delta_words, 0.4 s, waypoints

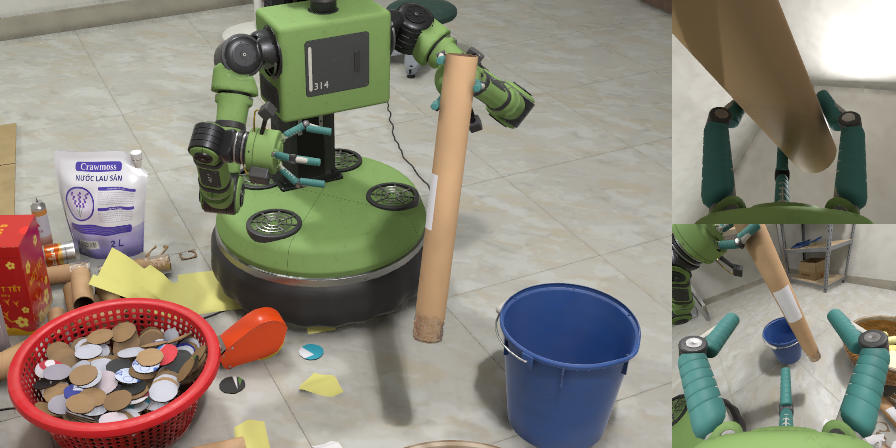R -33 810 1564, 98 8 -19, -14 -38 -91, 102. L 193 664 1562, -22 -28 -93, 97 3 -24, 79. Camera 1437, -1 52 85, 100 2 0

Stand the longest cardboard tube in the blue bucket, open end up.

R left 2 tipaway 0 L right 166 up 11 near 29 tipaway 10 ccw 13 tipright 2 close 8
